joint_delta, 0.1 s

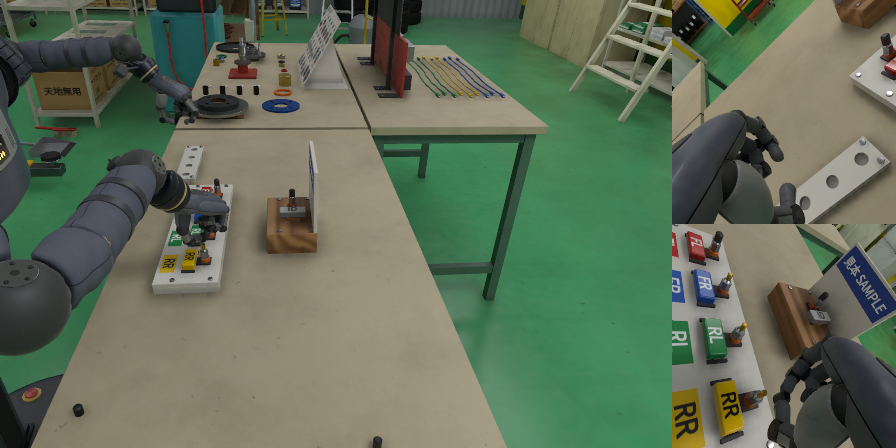R joints 73 54 -84 130 51 -59 43, 448 -98 84, 4 3 -100, 77 64 5, 1, tips 18 34 106, 19 56 108, 7 45 63, -10 42 56, -22 41 51. L joints 121 110 -119 126 80 -57 4, 401 419 123, 5 -1 -100, -96 26 -5, 14, tips 17 -27 106, 18 -67 108, 7 -44 74, -10 -40 66, -21 -39 60. Torso joints 654. Base. Camera 478 -925 621, 22 82 -52, 97 -24 3

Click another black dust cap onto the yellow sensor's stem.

R495481500497485491514499t502517491i504484490m500500500r500500500l500500500 L500500500500500500500499t500500500i499500500m500500500l500500500 B500500500
